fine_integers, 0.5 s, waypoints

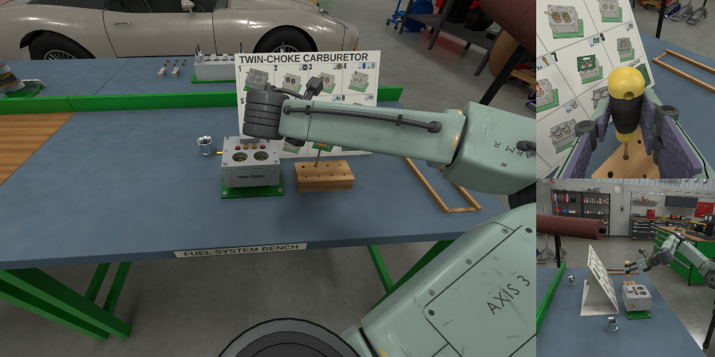R 743 -9 1026, 77 -41 -49, -48 -88 -1, 32. Base. Head 13 45. Camera 235 18 1333, 69 15 -70, 22 -98 0
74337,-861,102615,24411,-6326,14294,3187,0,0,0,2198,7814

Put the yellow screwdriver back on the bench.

73161,-150,103123,23484,-6054,15395,2164,-3,-1,-1,2193,7812
